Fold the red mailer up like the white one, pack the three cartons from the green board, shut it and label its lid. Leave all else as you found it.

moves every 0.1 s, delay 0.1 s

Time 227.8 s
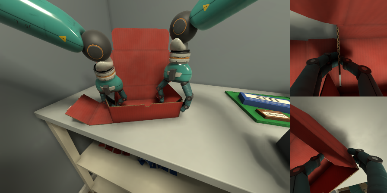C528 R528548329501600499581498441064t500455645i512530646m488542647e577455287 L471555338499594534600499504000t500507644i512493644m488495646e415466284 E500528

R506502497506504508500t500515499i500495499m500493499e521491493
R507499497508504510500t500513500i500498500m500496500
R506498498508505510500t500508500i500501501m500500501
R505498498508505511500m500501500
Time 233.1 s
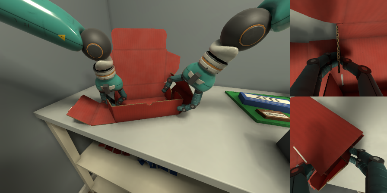C528 R530545328465588534563548439069t500446646i512532646m488531645e600448276 L471554339499594535600499505000t500507644i512492645m488494646e415466283 E500528

R503491488496504497500m500501501
R503490487495506496500i500494500 L500505499
R504488486494508495500i500507502
R505485487494511495500i500521503
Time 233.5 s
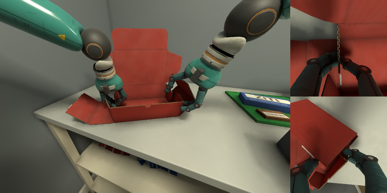C528 R532541323472591530561541432061t500447646i512518645m488532646e600443274 L471554339499594535600499505000t500507644i512493645m488494646e415466283 E500528

R505483488494513496500t500499500i500517502m500501500 L499506499
R504482488494514496500i500508500
R505483490494515496500t500498499e494483496
R505486492496516498500e494485496 L500505500
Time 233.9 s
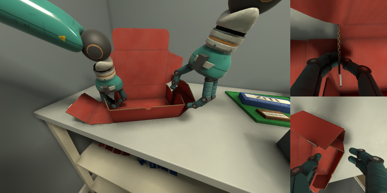C528 R534534317484595527548531418070t500447646i512534647m488532646e599436273 L471555339499594535600499505000t500507644i512493645m488494646e415466283 E500528

R505489495497517499500i500499500
R505491497498517499500t500499500 L500506500
R504491498499517500500
R504491498500517500500
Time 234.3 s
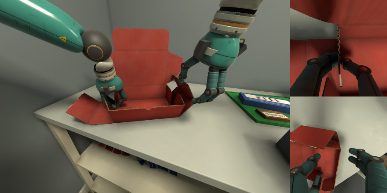C528 R536529315492596526526527408071t500445645i512533646m488532646e597432271 L471555339499594535600499505000t500507644i512493645m488494646e415466283 E500528

R505493499501517500500 L499507500
R505498500503516500500e494494500
R504502501505516500500e492495502
R504503502505516500500e492497503
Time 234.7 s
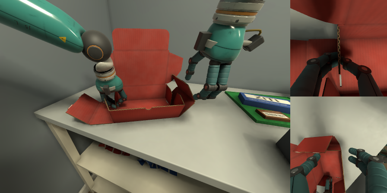C528 R539527315499595531502531405071t500445645i512533646m488532646e595429271 L471555339499593536600499505000t500507644i512493645m488494646e415466284 E500528

R504504502505516499500 L499508500
R504504502506516499500
R504506501506516499500
R503510500506515498500 L499509500
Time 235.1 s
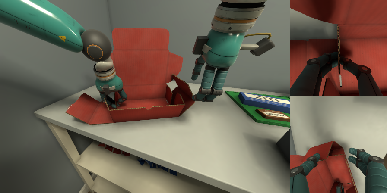C528 R541528315509592538480539410071t500445645i512533646m488532646e592429273 L471555339499593536600499504000t500507644i512493645m488494646e415466284 E500528

R502513500507515498500
R502514500508515497500
R502515500507515497500e477510513
R502516500507514497500 L500510500
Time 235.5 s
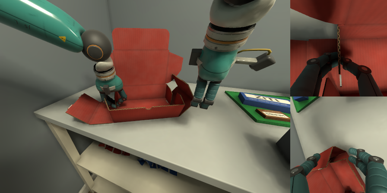C528 R542533315522587545463550421071t500445645i512533646m488532646e584434278 L471555339499593536600499504000t500507644i512493645m488494646e415466284 E500528

R501515502507512497500
R499514504505506497500
R497511505504502497500 L499511500
R496510507504500497500
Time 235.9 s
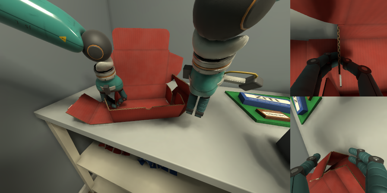C528 R543539316532581549456558432071t500445645i512533646m488532646e576439283 L471555339499593536600499505000t500507644i512493645m488494646e415466284 E500528

R496507509
R496504511 L500512500
R497501513500500500500
R497500513
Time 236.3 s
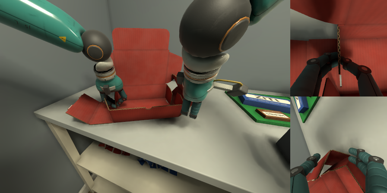C528 R541541319533579551457561434071t500445645i512533646m488532646e574442284 L471555339499593536600499505000t500507644i512493645m488494646e415466284 E500528

R497500511e495499500
hold
Rm500501501
R500501502
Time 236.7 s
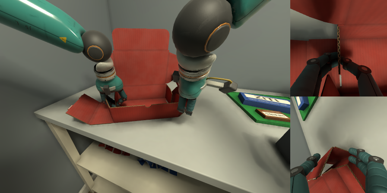C528 R540541322534579551457561434071t500445645i512533646m488533646e572442284 L471555339499593536600499505000t500507644i512493645m488494646e415466284 E500528

hold
Ri500516500
Rm500499500
Rm500498499
hold
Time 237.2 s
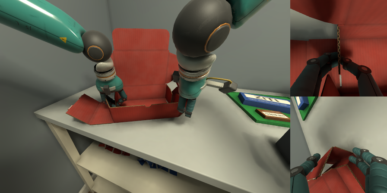C528 R540541322533579551457561434078t500445645i512547647m488533647e573442284 L471555339499593536600499505000t500507644i512493645m488494646e415466284 E500528

Rm500497498
hold
hold
Rm500499500
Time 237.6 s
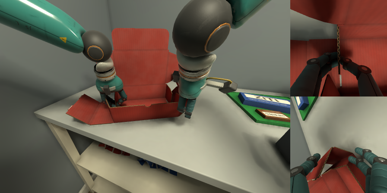C528 R540541322533579551457561434078t500445645i512549647m488532645e573442284 L471555339499593536600499505000t500507644i512493645m488494646e415466284 E500528

Rm500501501
Rm500502502
Rm500502503 L499512499
hold
Rm500500501
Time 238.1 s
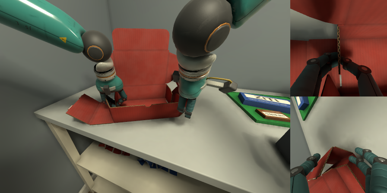C528 R540541322533579552457561434080t500445645i512549647m488534648e572442284 L471555339499593536600499505000t500507644i512493645m488494646e415466284 E500528

R499502502m500498499
R498503503501500500500m500496497
R497504504501500499500m500497496
R496504504501500499500m500498496
R496503504501500499500m500500497
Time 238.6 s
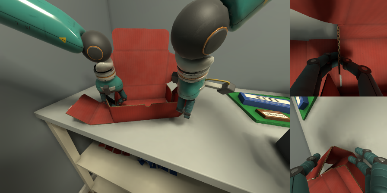C528 R539542323534578552457562435078t500445645i512549647m488531645e571443285 L471555339499593536600499505000t500507644i512493645m488494646e415466284 E500528

R496503504502500499500m500502500
R497503504m500504503
Rm500501504
Rm500497504
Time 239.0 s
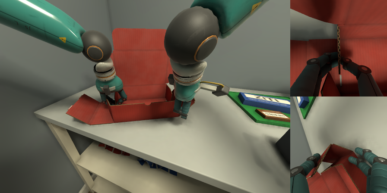C528 R538543324535577554458564436079t500445645i512549647m488533645e569444285 L471555339499593536600499505000t500507644i512493645m488494646e415466284 E500528

Rm500496504
Rm500495502
R500501502500497500500m500496500
R500501503501490500500m500497497
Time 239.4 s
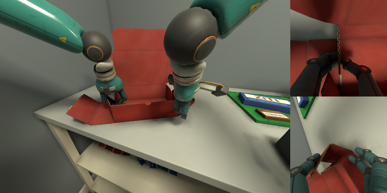C528 R538543324535577554458564436079t500445645i512549647m488532649e569444285 L471555339499593536600499505000t500507644i512493645m488494646e415466284 E500528

R499501503501485499500m500503496 L499512499
R498501503501484499500t500499500m500508496
R498501504501484500500t500496500m500509496e510495497
R499501504501483500500t500494500e512494496
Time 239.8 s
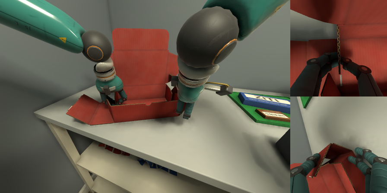C528 R537543325523575561473566429081t500444645i512549647m488535645e574443284 L471555339499593536600499505000t500507644i512493645m488494646e415466284 E500528

R499501503501483500500t500493500m500501499e516498496
R499500503500483500500m500496502e524504496
R499501503500483500500t500502500m500494503e529508495
R499501503500483500500t500507500m500492503e530509493
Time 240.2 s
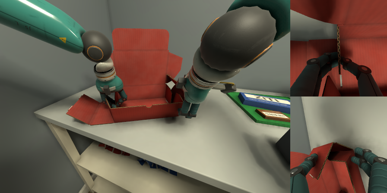C528 R536543326507575566492566425089t500437645i512549647m488538645e583443282 L471555339499593536600499505000t500507644i512493645m488494646e415466284 E500528

R499500504500483500500t500511500m500489503e529508491
R498501504499482500500t500512500m500488503e527508491
R498502504498482499500t500511499m500487501e526507491
R499502504498482499500t500506500m500489499e523507491
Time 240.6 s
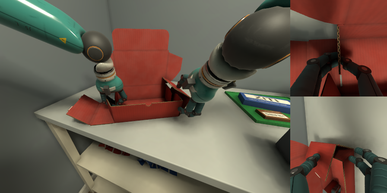C528 R535543327490576564512565425075t500447645i512549647m488531649e595447279 L471555339499593536600499505000t500507644i512493645m488495646e415467284 E500528

R498501504498482500500t500499501m500494496e520505491
R498501505498483500500t500492501m500505496e516503492
R498502505497484499500e509499494
R497503503495484497500t500496500m500508500e501494498
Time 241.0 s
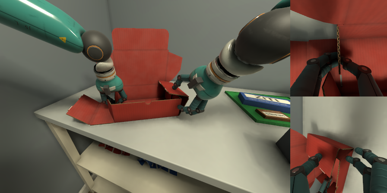C528 R534543328474578557532563429075t500446646i512549647m488528646e602448275 L471555339499593536600499505000t500507644i512493645m488495646e415466284 E500528

R497504502494484496500t500497499m500509501
R496505503494485496500t500497499m500509502e486486504
R496503503494486496500t500496499m500505502e479483505
R496504502494487496500m500499501e467477507
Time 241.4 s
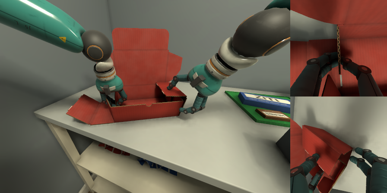C528 R532545328467584544551555434085t500441645i512549647m488538647e596442276 L471555339499593536600499505000t500507644i512493645m488495646e415466284 E500528

R497504502494488495500t500499500m500495499e460475508
R498503502495491495500t500503501m500494499e466482506
R498503504498494496500t500506502m500494499
R498502504498495497500t500510503m500491498
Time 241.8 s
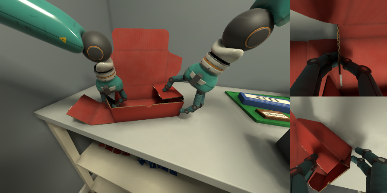C528 R531545328466588533563547438088t500438645i512549646m488537647e585435279 L471555339499593536600499505000t500507644i512493645m488495646e415466284 E500528

R498503502497496498500t500512503m500487497
R500503501t500514502m500483496
R500503501499499499500t500515501m500480495
Rt500516501m500478495
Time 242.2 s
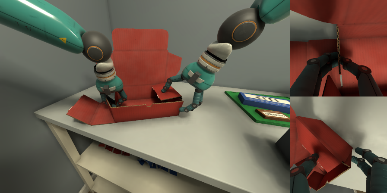C528 R531545329466589530567545441085t500440646i512549647m488537647e588438279 L471555339499593536600499505000t500507644i512493645m488495646e415467284 E500528

R500503500
Rt500506499i500484500m500494500
Rm500491499
Rt500506498m500488499
Rt500507500m500484498
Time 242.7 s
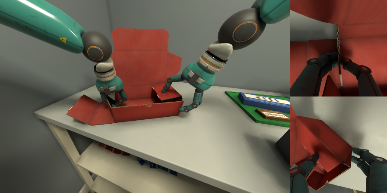C528 R531545329466589530568545442080t500441645i512539647m488537647e588438279 L471555339499593536600499505000t500507644i512493645m488495646e415467284 E500528

Rt500507501m500481497
R499502501499500499500t500508504m500480497
Rt500509505m500479496
hold
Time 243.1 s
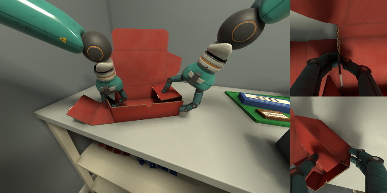C528 R531546329467590529568544441076t500440646i512533647m488532647e588438279 L471555339499593536600499505000t500507644i512493645m488495646e415467284 E500528

Rt500507500m500501499
Rt500509498m500502498
Rt500510497m500503498
Rt500509498m500500498
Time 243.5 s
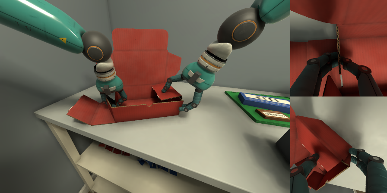C528 R531545329466589529568545442074t500443644i512533647m488536646e588438279 L471555339499593536600499505000t500507644i512493645m488495646e415467284 E500528

Rm500496499
R501503500499500500500t500504502i500499500m500493500e506505500
R501502501500499501500e510507499
R501501502501498502500e511508498
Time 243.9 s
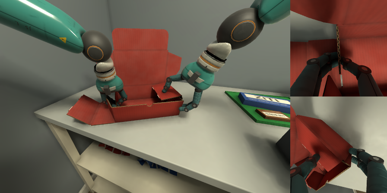C528 R531545329465589529568545442073t500444644i512533647m488535646e590439279 L471555339499593536600499505000t500507644i512493645m488495646e415466284 E500528

R500500504502498502500t500501502m500497501e511508498
R500499505502499502500t500498502m500495501e511508498
R500499504502499502500t500495502m500495502e511508498
R500498504502498502500t500493501
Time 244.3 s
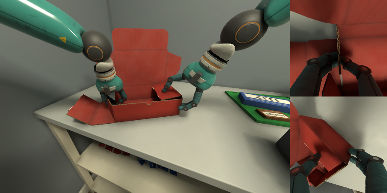C528 R531545330462587531568549445073t500443647i512533647m488533647e595442277 L471555339499593536600499505000t500507644i512493645m488495646e415466284 E500528

Rt500492499m500494500
R499501503m500494498
Rt500499497m500495496
Rt500505497m500498496
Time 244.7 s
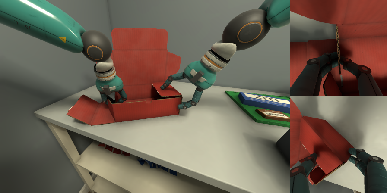C528 R531544331461586531568550447079t500436646i512533647m488531647e596443277 L471555339499593536600499505000t500507644i512493645m488495646e415466284 E500528

Rt500511496m500499496
R500502502498500498500t500514497m500501498
R499503502496500496500t500511500m500502500
R498503502495500494500t500506504m500503503
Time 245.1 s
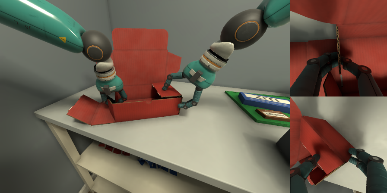C528 R530544331463588529569547445067t500448642i512533647m488532644e595444278 L471555339499593536600499505000t500507644i512493645m488495646e415466284 E500528

R499503502495500494500t500510506m500500504
R499503503495501494500t500511505m500496504
R498504503495500494500t500506504m500495503
R498503502497500495500t500494502m500494502
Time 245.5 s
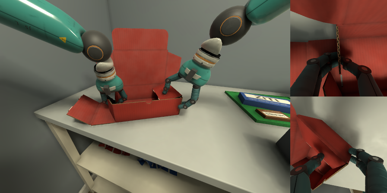C528 R530545331471593523573537442059t500456648i512533647m488533648e592445280 L471555339499593536600499505000t500507644i512493645m488495646e415466284 E500528

Rt500480498m500495500
hold
Rt500495496m500501497
Rt500502495m500506496
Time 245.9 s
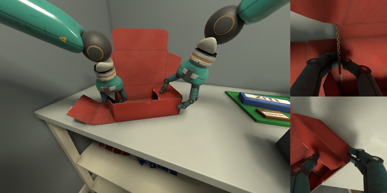C528 R530545331473594522573535442076t500439646i512533647m488532649e590444280 L471555339499593536600499505000t500507644i512493645m488495646e415466284 E500528

Rt500515498m500510496
R500501502499500500500t500534499m500508495
Rt500527502m500503497
Rt500534494m500495499
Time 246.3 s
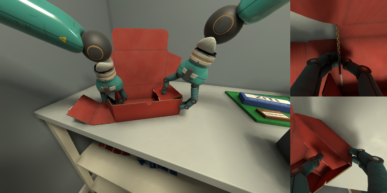C528 R530545331473594521573535442056t500464645i512533647m488540643e590445280 L471555339499593536600499505000t500507644i512493645m488495646e415466284 E500528

Rt500535487m500488503
Rt500534483i500498500m500491504
Rt500530481i500497500
Rt500521486i500496499m501493501
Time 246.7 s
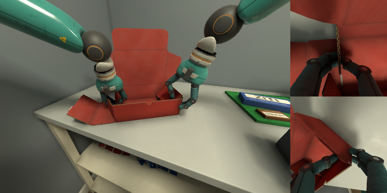C528 R529545331473594521574535442023t500496634i512534647m488537647e590445280 L471555339499593536600499505000t500507644i512493645m488495645e415466284 E500528

Rt500513492i500495499m502492500
hold
hold
R502504502499500498500
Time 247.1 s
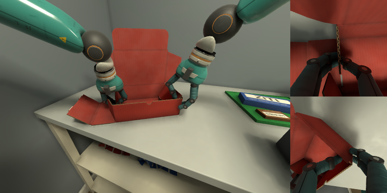C528 R529545331473594521574535442019t500499632i512534647m488538647e590445280 L471555339499593536600499505000t500507644i512493645m488495645e415466284 E500528

R502504502497500497500
R502505502496501496500
R502505502496501496500
R502505502497500495500
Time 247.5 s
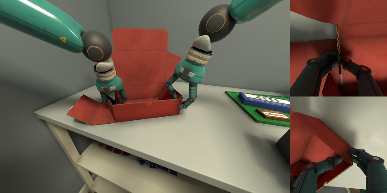C528 R529545331478596517575528441018t500500631i512534647m488538648e588445282 L471555339499593536600499505000t500507644i512493645m488495645e415466284 E500528

R502505502497500495500
R502505502496501496500
R502506502496501496500
R502506502496500496500
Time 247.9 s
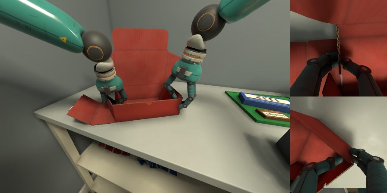C528 R529546332483598513577521439017t500502630i512534647m488538648e584446283 L471555339499593536600499505000t500507644i512493645m488495646e415466284 E500528

R503506502497500496500
R503506502497501497500
R503506502497501497500
R503506502497500497500
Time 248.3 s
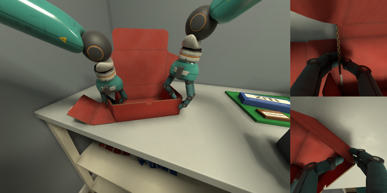C528 R528546332488599509577515439016t500503629i512534647m488538648e581447284 L471555339499593536600499505000t500507644i512493645m488495645e415466284 E500528

R503506502497500497500
R503506502497501497500
R503506502498501497500
R503506502498500497500
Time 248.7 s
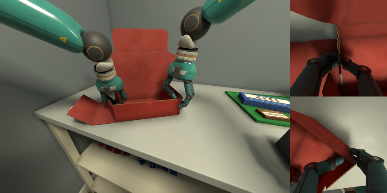C528 R528546332491599506578511438015t500503629i512534647m488537648e579448285 L471555339499593536600499505000t500507644i512493645m488495645e415466284 E500528

R503505502498500497500
R503506502498500498500
R503506502498500498500
hold
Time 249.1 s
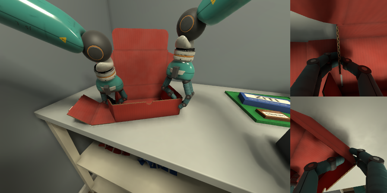C528 R528547332495600504578506438015t500504628i512534647m488537648e576449286 L471555339499593536600499505000t500507644i512493645m488495645e415466284 E500528

R504505502499501499500
R504505502499501499500
R503505502499500498500
R503505502498500498500
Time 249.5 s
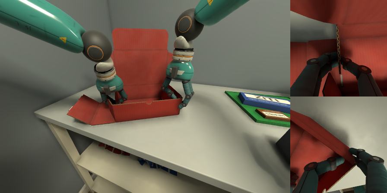C528 R528547332497600503578504438014t500504628i512533646m488537648e575449286 L471555339499593536600499505000t500507644i512493645m488495645e415466284 E500528

R503505502
hold
hold
Rt500497509i500499500
Rt500500508i500498500
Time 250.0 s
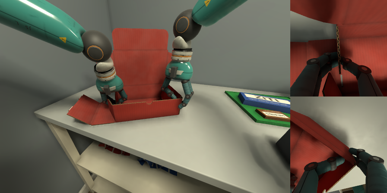C528 R528547332498600501578503438013t500504629i512533646m488536648e574449286 L471555339499593536600499505000t500507644i512493645m488495646e415466284 E500528

Rt500502507
Rt500500507i500497500
Rt500496508
Rt500490509
